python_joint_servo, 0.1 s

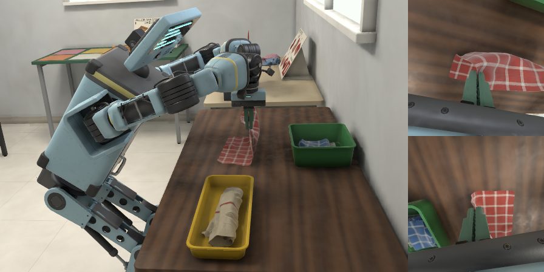R joints 151 28 -101 88 113 -93 148, 550 -136 154, 0 0 -100, -100 -1 0, 2. L joints 141 30 -89 90 109 -90 62, 547 104 144, 0 -17 -99, 0 -99 17, 2. Torso joints 273. Base. Camera 592 -1517 645, -13 93 -35, 99 12 -6
right.servo_j([2.633, 0.489, -1.758, 1.534, 1.967, -1.616, 2.580])
right.gripper.move(0.002)
left.servo_j([2.469, 0.521, -1.553, 1.575, 1.898, -1.577, 1.079])
left.gripper.move(0.002)
torso.move(0.273)
base.move(0.000, 0.000, 0.000)

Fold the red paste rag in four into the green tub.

right.servo_j([2.583, 0.454, -1.769, 1.444, 1.928, -1.597, 2.523])
right.gripper.move(0.003)
left.servo_j([2.429, 0.490, -1.565, 1.490, 1.860, -1.560, 1.017])
left.gripper.move(0.003)
